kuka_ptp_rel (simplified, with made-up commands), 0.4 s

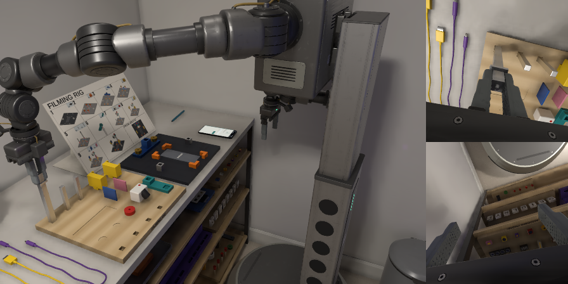R joints -27 6 -12 131 -1 -104 14, 226 -221 26, 0 0 -100, 0 100 0, 110. L joints 89 45 -123 37 -68 25 -86, 564 622 176, 0 1 -100, 11 -99 -1, 15. Torso joints 876. Base. Camera -258 1043 703, 46 -75 -48, -86 -51 -2

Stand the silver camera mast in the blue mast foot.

R: PTP_REL {A1 -0.10, A2 -0.01, A3 0.07, A4 0.03, A5 0.06, A6 0.10, A7 -0.13}
L: PTP_REL {A1 4.08, A2 1.25, A3 -0.01, A4 2.69, A5 -3.28, A6 -1.18, A7 -0.34}
L: GRIP(0.2)
